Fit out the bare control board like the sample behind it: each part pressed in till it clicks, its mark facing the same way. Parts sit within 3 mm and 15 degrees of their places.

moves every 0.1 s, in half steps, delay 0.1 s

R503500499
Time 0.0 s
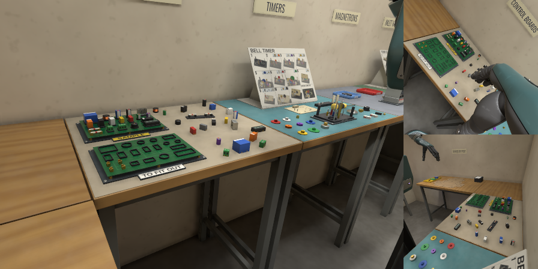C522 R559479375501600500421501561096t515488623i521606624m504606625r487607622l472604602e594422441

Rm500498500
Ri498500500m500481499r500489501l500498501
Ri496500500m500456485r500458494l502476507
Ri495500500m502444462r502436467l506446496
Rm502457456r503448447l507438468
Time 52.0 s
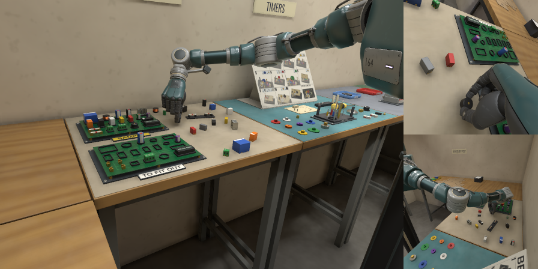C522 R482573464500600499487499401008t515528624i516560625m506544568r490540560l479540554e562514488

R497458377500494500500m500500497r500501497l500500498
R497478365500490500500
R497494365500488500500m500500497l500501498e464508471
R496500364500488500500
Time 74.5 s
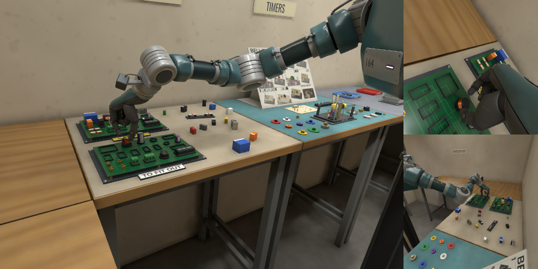C522 R451570409500600500411500546016t515525624i515569625m507544574r490540565l478540559e539529451

R501500498
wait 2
R503500499t500504500i500496500
hold
R503502499
Rt500503500i500496500
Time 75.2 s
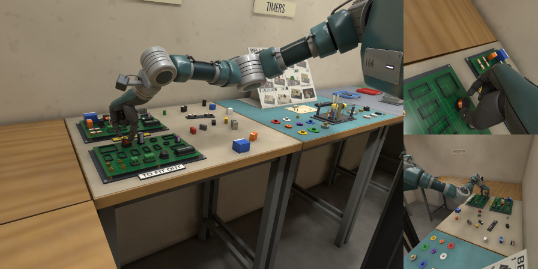C522 R451570410500600500411500546011t515529624i515566625m507544574r490540566l479539559e539529451

Rt500503500i500496500
Ri500496500
R501502498t500503500i501496500
R502506497t500503500i501496500
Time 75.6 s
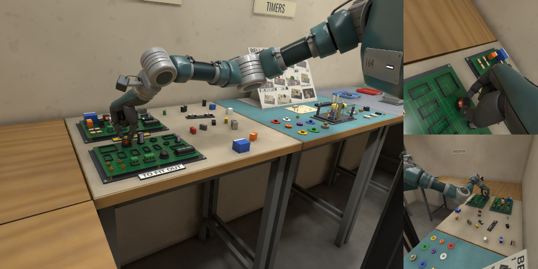C522 R451570410500600500411500546006t515531624i515562625m507544574r490540566l479539559e539530451

R504514498t500499500i501496500
R506520499t500504499i500496499
R507528500t501506498i501494498m500500498r500500498l500500499
R507532500m500500497r500500497l500500498
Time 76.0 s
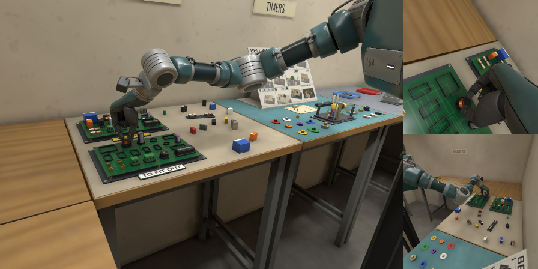C522 R451571410499600499411499546005t515532624i516560625m507544574r490540566l479539559e540530451

R507532500499500497500i501494498l500500497
Rm500500498r500501498
R506512502t498507498i500491497m500500498r500501498
hold
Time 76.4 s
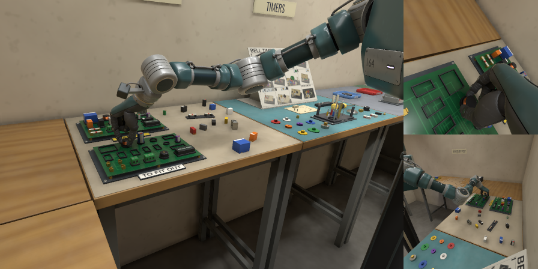C522 R451574409499600499411500546006t517532624i516561625m507544571r490540563l479540557e540531450

Rt498510498i501489497m500500498r500501498l500501498
R506506502t499505499i501494499m500500499r500500499l500500499
R503502499500500500500t500499500i501500500m500500501r500500501l500500501
R501500498t500498500i500501500
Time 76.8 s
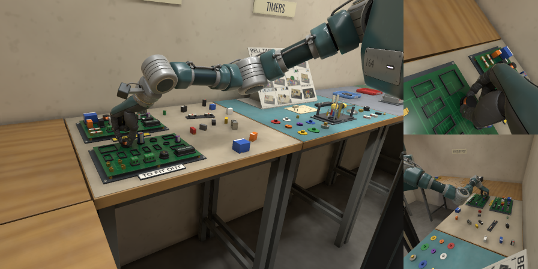C522 R451574409499600499411500546006t517532624i515562626m507544569r490541561l478540555e540531450

R501500498t500498500i500501500l500500501
Rt500498500i500502500
Rt500497500i500503500
R502494497t499494500i500506500m500500501r500500501l500500501
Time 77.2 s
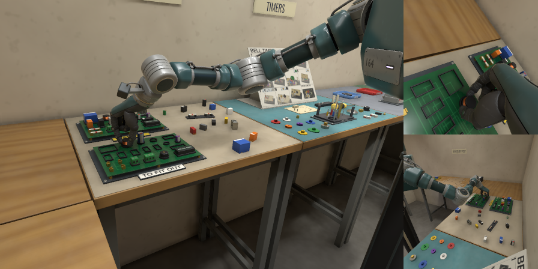C522 R451574409499600499411500546010t517529624i516564626m507544570r490541563l478540557e540531450

R503486499t498496500i499506500m500500502r500500502
R503476499i499503500l501499502e492486504
R503474499501500498500m500500502r500500502l501500501
R503480499l501500501
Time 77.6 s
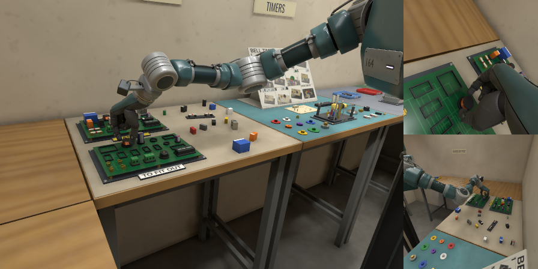C522 R451571409499600499411500546017t516525624i515570626m507544572r490541564l479539558e540529451

R501490498m499500502r500499501l500500501
hold
hold
hold
